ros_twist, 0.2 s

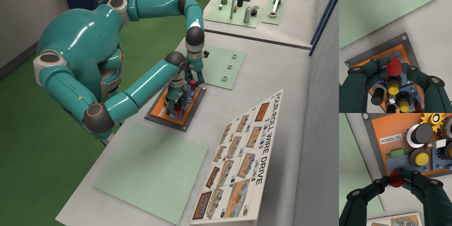R 502 -88 69, 0 0 -100, 17 99 0, 20, tips 0 -18 145, 12 18 146, -12 19 146. L 505 90 64, -1 1 -100, 88 -47 -1, 19, tips 0 19 145, 12 -18 146, -12 -18 146. Base. Camera 768 -661 786, -31 57 -76, 91 41 -6

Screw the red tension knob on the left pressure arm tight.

right_twist: {linear: {x: -0.002, y: 0.002, z: -0.003}, angular: {x: 0.02, y: 0.02, z: -2.22}}
right_gripper: {position: 0.005}
right_thumb: {thumb_x: 0.000, thumb_y: 0.000, thumb_z: 0.000}
right_index: {index_x: 0.000, index_y: 0.000, index_z: 0.000}
right_middle: {middle_x: 0.000, middle_y: 0.000, middle_z: 0.000}
left_twist: {linear: {x: 0.000, y: 0.001, z: -0.002}, angular: {x: 0.00, y: 0.02, z: -2.19}}
left_gripper: {position: 0.004}
left_thumb: {thumb_x: 0.000, thumb_y: 0.000, thumb_z: 0.000}
left_index: {index_x: 0.000, index_y: 0.000, index_z: 0.000}
left_middle: {middle_x: 0.000, middle_y: 0.000, middle_z: 0.000}
cmd_vel: {linear: {x: 0.000, y: 0.000}, angular: {z: 0.00}}
